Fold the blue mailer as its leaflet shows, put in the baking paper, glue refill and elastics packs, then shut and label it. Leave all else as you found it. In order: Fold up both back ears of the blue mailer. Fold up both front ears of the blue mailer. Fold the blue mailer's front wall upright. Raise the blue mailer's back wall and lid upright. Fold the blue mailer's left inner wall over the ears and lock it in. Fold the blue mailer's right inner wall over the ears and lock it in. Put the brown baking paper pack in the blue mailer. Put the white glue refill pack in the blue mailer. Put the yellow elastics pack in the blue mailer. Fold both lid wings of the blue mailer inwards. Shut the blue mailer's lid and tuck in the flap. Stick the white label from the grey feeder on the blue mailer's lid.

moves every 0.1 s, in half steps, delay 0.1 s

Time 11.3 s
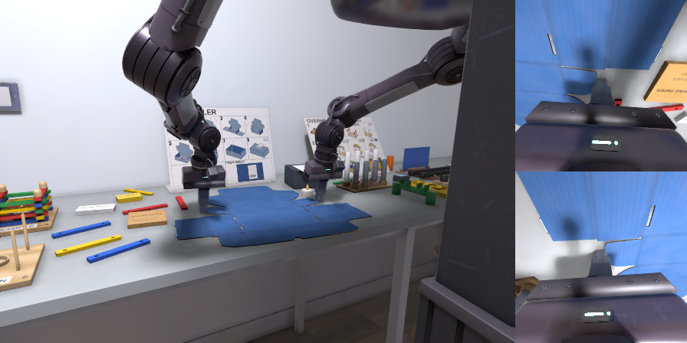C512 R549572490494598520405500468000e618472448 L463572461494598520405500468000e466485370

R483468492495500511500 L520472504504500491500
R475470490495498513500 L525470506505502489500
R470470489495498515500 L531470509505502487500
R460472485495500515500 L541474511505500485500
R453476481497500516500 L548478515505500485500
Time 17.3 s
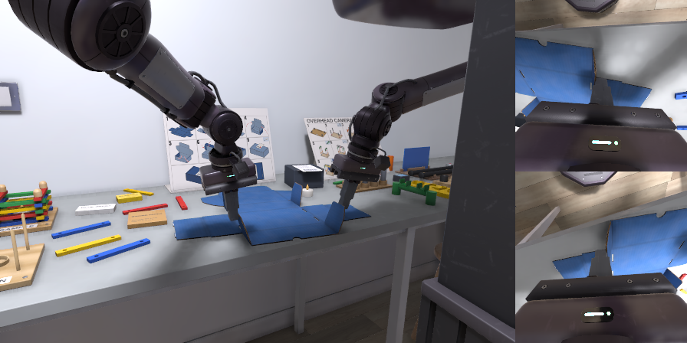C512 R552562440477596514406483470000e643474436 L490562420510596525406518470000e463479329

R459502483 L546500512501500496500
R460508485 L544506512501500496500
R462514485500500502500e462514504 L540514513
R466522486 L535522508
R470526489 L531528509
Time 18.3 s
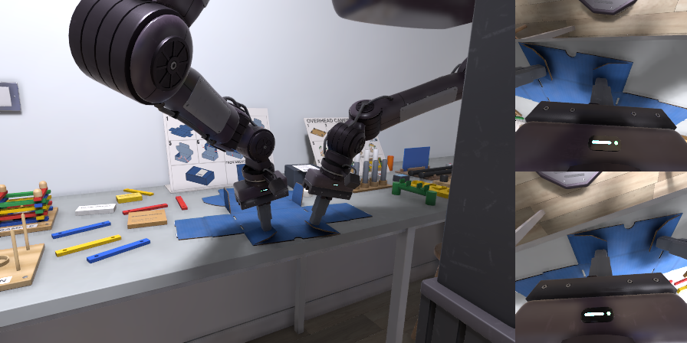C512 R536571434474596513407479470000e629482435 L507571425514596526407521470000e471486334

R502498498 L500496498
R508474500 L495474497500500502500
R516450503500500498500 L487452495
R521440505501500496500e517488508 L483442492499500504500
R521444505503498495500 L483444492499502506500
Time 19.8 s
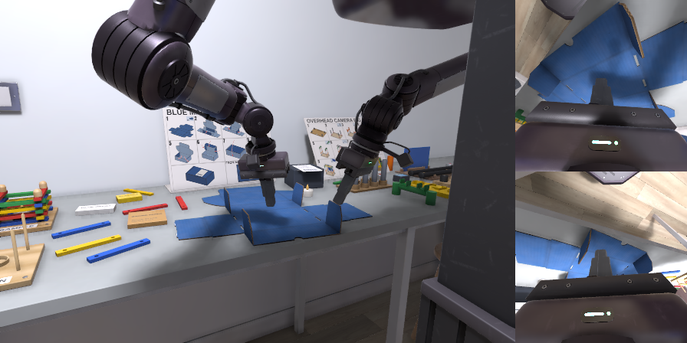C512 R549555425466593514448494415000e644467443 L511560439520596522409510540000e467487354

R510518492528460477500 L548518541516550491500
R508520493530462476500 L548520541517550489500
R507520495532462476500 L551520540519550488500
R509520496530462476500 L551520540519548488500
R509518496530462476500 L549520537517548489500
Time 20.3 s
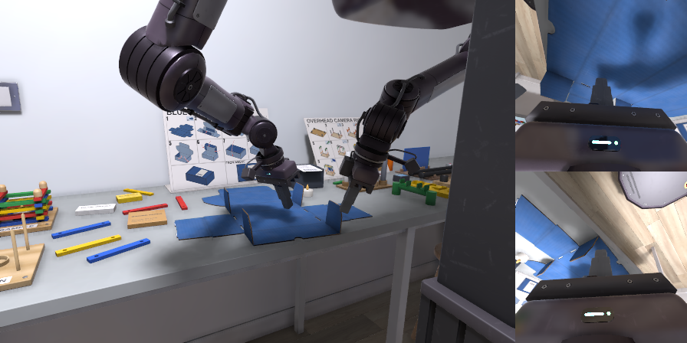C512 R551560424478593529487527405000e631469447 L524566450539589522439507579000e470488368

R508518493530462476500 L546518533516544491500
R507518495528466477500 L536514524514536493500
R505520497525470481500 L525508518509526496500
R502530500517480487500 L512502509505512497500
R501538504508490493500
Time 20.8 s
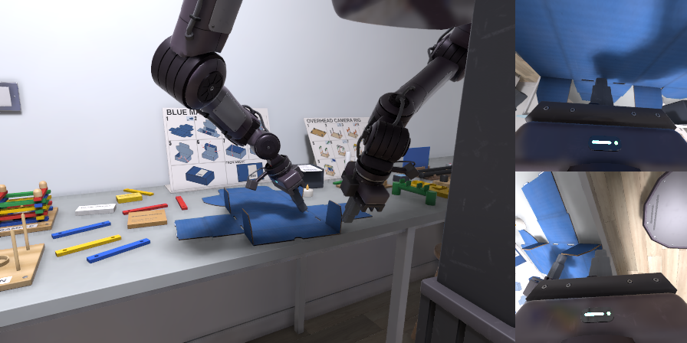C512 R553566423484587546524549416000e615470449 L534570458552584517469500595000e475487380

R502526502 L500498498500500500500
R500508500
hold
hold
R504500501 L502502498500498502540
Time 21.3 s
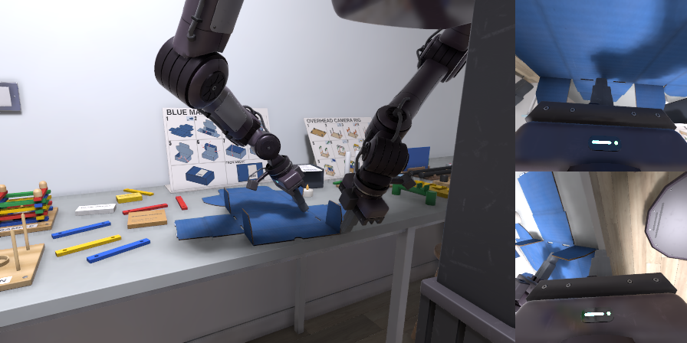C512 R553571424484587547527550418000e612471449 L534570458552584517469500595000e475487380

R503502505500498500500 L502504500
hold
R502500500
L500504498
L501510496
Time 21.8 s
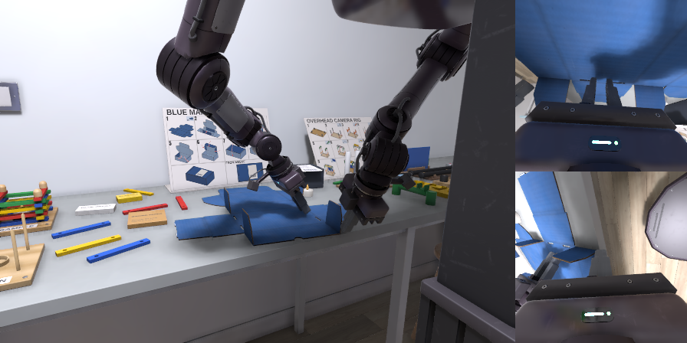C512 R553571425484587547528550418000e612470450 L534571459551584517468500595032e476487380

L501512496
L502512498
L500512498
L500514498
R499502506e496498501 L500520498
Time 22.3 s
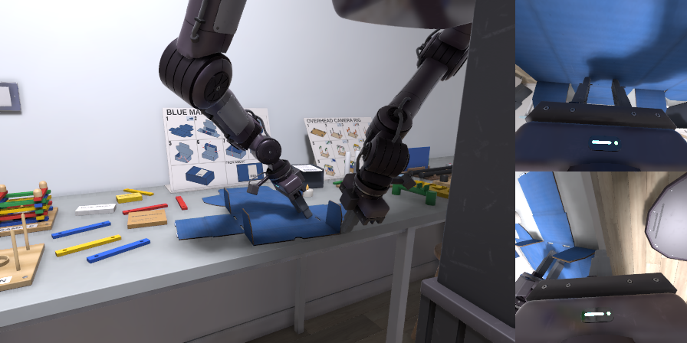C512 R553571425484587547527550418000e612470450 L534573459552584517468500595040e477487381

R497502514e495496503 L500524498
R496500518e499496504 L500528498
R496496520e503498503 L500532498
R498492516e507496504
R499488514e510496502
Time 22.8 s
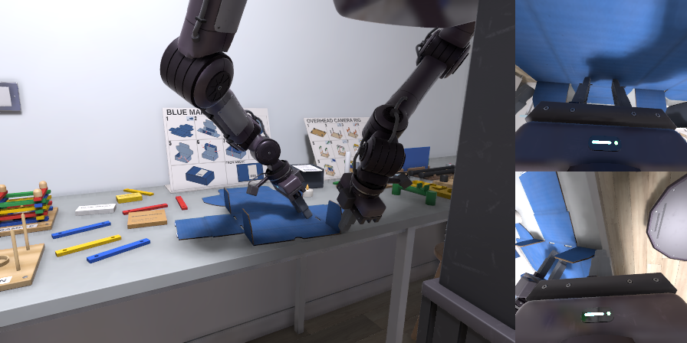C512 R552571427484587547528550418000e612469450 L534573459553583518468500595040e477487382

R496484518e512496503
R496478520e514496503
R494474525e516494503
R494474529e518492504
R493474533e516490503
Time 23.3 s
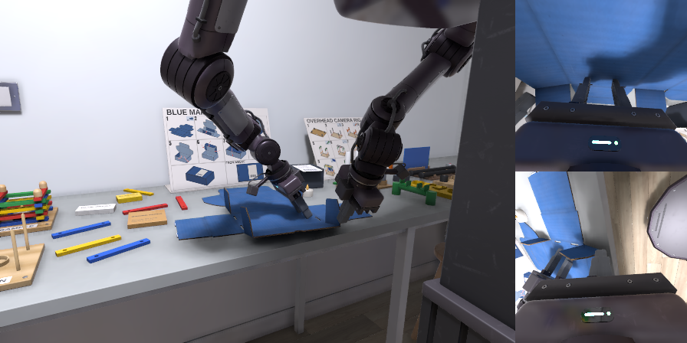C512 R551566430484587546528549418000e617467451 L534573459553583518468500595040e477487382

R490476535
R489480539
R489484541
R489488541
R489492541
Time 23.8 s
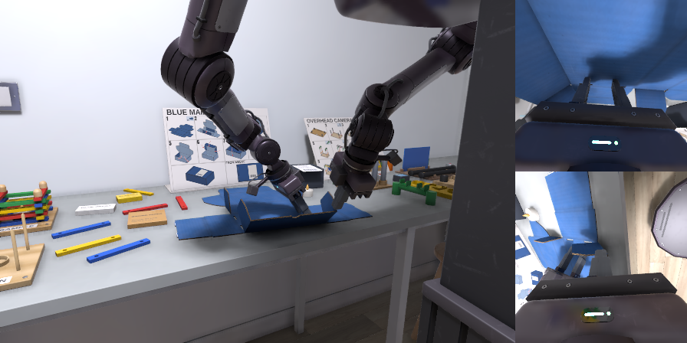C512 R549560437484587547528549418000e620465452 L534573459553583518468500595040e477487382

R489496541
R489500541
R489506539
R492510537
R493514533
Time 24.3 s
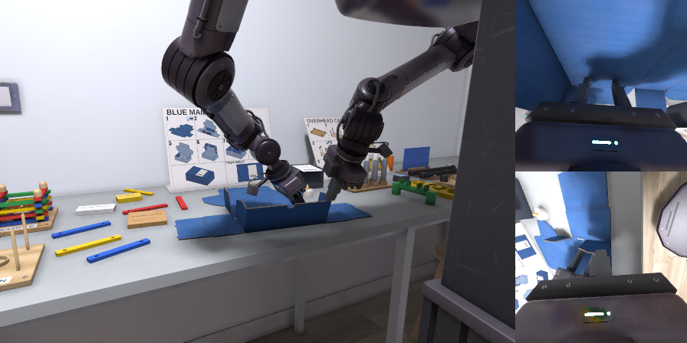C512 R547557444484587547528550418000e621464453 L534573459553583518468500595040e477487382

R494516527
R498518518 L500526498
L500518498
L500508498
L498498498
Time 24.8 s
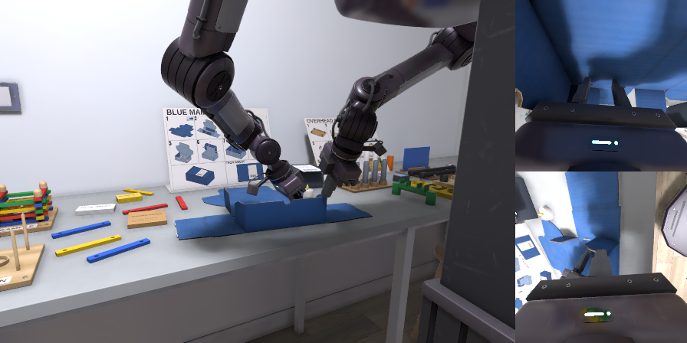C512 R545557448483586548527551418000e621463454 L534573459552584517468500595040e477487381

L492478492
L483456486
L471434481
L466424476
L473430463
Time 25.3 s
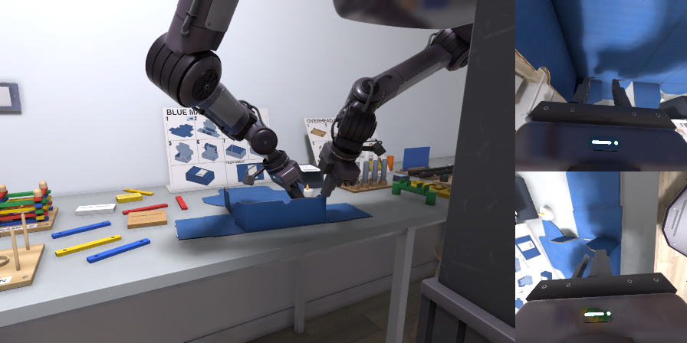C512 R545557449483586548527551418000e621463454 L529562456551584517468500595040e468485375

L487446450
L503470439
L518494436
L528522457
R502518498498500498500 L532540485
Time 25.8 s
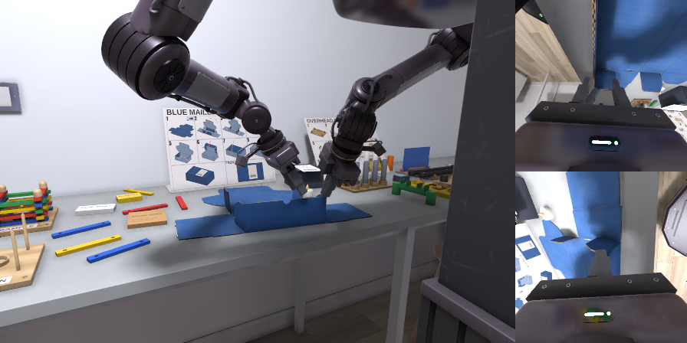C512 R545557449483586548527551418000e621463454 L529553441551584517468500595040e463484362

L530546503
L525542508
L513524505
hold
hold
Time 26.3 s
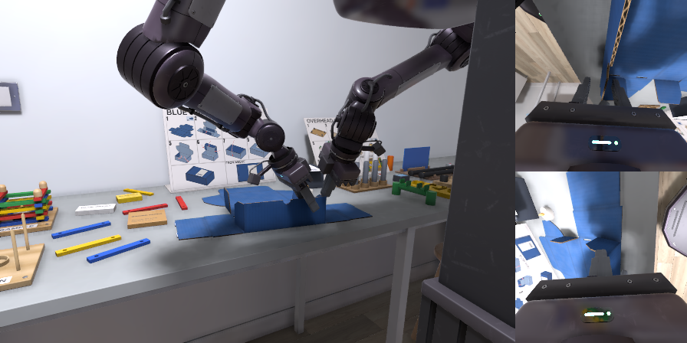C512 R545557449483586548527551418000e621463454 L535563442551584517468500595040e468487364

hold
L500500500
L500502502
hold
hold
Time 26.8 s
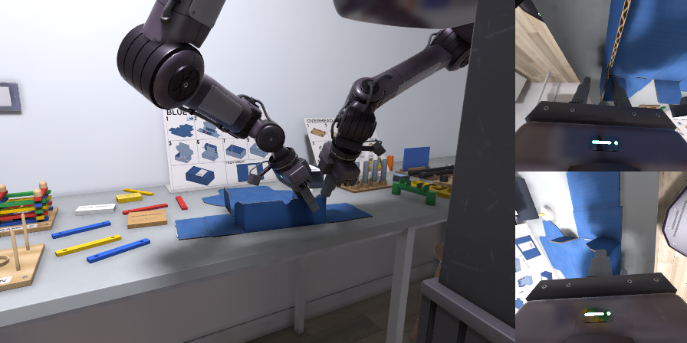C512 R545557449484586548527551418000e621463454 L535563442551584517468500595040e468487364

hold
L500500500500500500460
L500502500
hold
hold
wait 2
